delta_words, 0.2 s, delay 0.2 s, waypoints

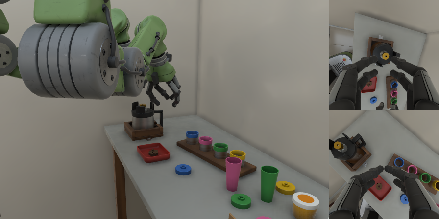R 9 221 922, 20 90 38, 91 -4 -40, 1, tips 18 -8 147, 18 9 146, -18 31 147, -18 -31 147. L -118 198 1065, 20 96 22, 83 -28 48, 30, tips 18 23 147, 18 -23 146, -18 -22 147, -18 23 146. Base. Camera 1258, 0 27 96, 100 0 0

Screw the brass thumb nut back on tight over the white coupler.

R right 1 down 1 away 1 open 1t500499500i500500500m500500500r500500501 L left 12 up 16 near 6 tipaway 5 ccw 8 tipright 6 close 1t500499500i500500500m500500500r500500500 B500500500
